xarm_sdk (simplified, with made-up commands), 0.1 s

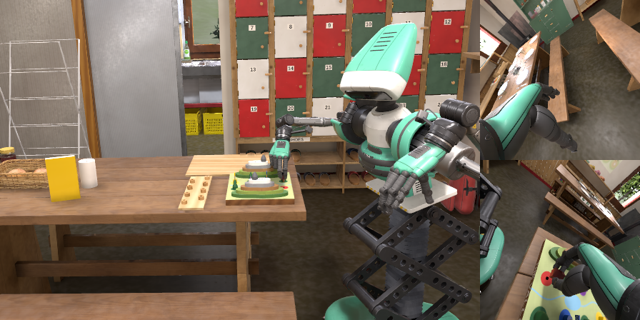R 338 -313 78, 3 4 -100, 50 86 5, 13, tips 14 31 124, 24 59 126, 6 60 125, -10 43 56, -22 42 51. L 373 544 285, -1 0 -100, -100 0 1, 96, tips 15 12 123, 21 -106 124, 4 -106 125, -13 -107 122, -28 -104 102. Base. Camera 987 1407 693, -25 -92 -29, -96 27 -3
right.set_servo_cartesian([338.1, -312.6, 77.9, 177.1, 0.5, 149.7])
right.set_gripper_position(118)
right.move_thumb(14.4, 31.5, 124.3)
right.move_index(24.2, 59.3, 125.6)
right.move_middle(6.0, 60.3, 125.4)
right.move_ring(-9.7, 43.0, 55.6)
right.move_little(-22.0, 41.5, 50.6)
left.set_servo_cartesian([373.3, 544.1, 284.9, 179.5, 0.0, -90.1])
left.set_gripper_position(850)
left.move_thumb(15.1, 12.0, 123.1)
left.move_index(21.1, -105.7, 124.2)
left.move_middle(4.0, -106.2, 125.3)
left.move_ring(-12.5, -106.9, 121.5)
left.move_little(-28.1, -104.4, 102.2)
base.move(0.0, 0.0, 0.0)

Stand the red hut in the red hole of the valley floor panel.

right.set_servo_cartesian([337.2, -312.2, 71.5, 177.4, 0.0, 149.9])
right.set_gripper_position(5)
right.move_thumb(15.8, 44.1, 120.6)
right.move_index(22.8, 52.0, 123.0)
right.move_middle(5.6, 53.6, 122.6)
right.move_ring(-9.8, 43.2, 55.4)
right.move_little(-21.6, 41.6, 50.6)
left.set_servo_cartesian([373.8, 544.1, 285.0, 179.5, 0.0, -90.1])
base.move(0.0, 0.1, 0.0)
